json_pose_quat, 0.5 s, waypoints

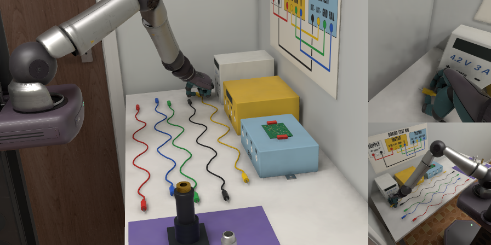R 524 488 2, -8 41 -91, 98 19 0, 12, tips 18 28 106, 17 66 108, 6 44 74, -10 40 66, -21 39 60. Base. Camera 343 -1234 608, 6 92 -38, 99 -10 -7
{"arm": {"position": [0.524, 0.488, 0.002], "rotation": [0.167, -0.620, -0.754, -0.136], "gripper": 0.012, "thumb": [0.018, 0.028, 0.106], "index": [0.017, 0.066, 0.108], "middle": [0.006, 0.044, 0.074], "ring": [-0.010, 0.040, 0.066], "little": [-0.021, 0.039, 0.060]}, "base": [0.000, 0.000, 0.000]}

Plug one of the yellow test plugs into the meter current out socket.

{"arm": {"position": [0.524, 0.489, -0.006], "rotation": [0.169, -0.604, -0.768, -0.132], "gripper": 0.011, "thumb": [0.018, 0.030, 0.106], "index": [0.018, 0.064, 0.107], "middle": [0.006, 0.044, 0.075], "ring": [-0.010, 0.040, 0.067]}}
